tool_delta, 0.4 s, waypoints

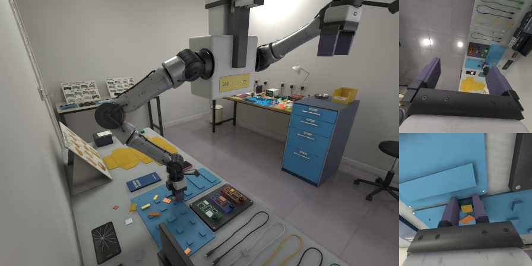R -116 632 709, 0 100 0, 55 0 -84, 29. L 379 14 583, 0 100 0, -80 0 -59, 94. Base. Camera 1449, -1 40 91, 100 2 0

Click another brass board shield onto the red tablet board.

R500500501499499500482 L500500500 B500500500
